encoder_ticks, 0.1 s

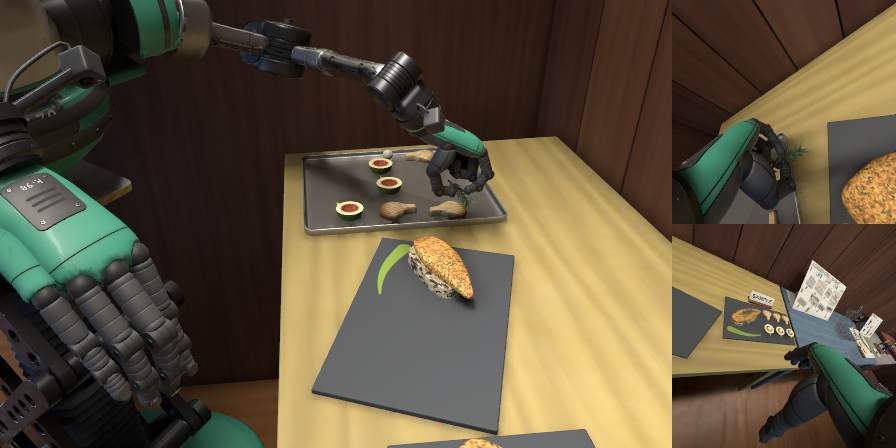R joints 84 63 -65 128 62 -87 61, 465 -182 226, 0 0 -100, 100 0 0, 96, tips 15 -12 123, 21 106 124, 4 106 125, -13 107 122, -28 104 102. L joints 36 66 -33 108 34 -85 76, 511 407 74, 0 0 -100, -70 -72 0, 5, tips 18 -33 106, 18 -63 108, 6 -45 63, -10 -43 57, -22 -42 51. Torso joints 258. Base. Camera 773 -359 504, -47 72 -51, 85 52 -4
3007,2768,1309,3504,2750,1058,2739,96,15,-12,123,21,106,124,4,106,125,-13,107,122,-28,104,102,2455,2797,1667,3275,2432,1078,2909,5,18,-33,106,18,-63,108,6,-45,63,-10,-43,57,-22,-42,51,258,0,0,2048

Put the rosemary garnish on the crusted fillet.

3007,2768,1309,3504,2751,1059,2739,96,15,-12,123,21,106,124,4,106,125,-13,107,122,-28,104,102,2507,2695,1627,3279,2366,983,2942,0,19,-39,104,19,-57,105,6,-45,63,-10,-43,56,-21,-42,52,258,0,0,2048
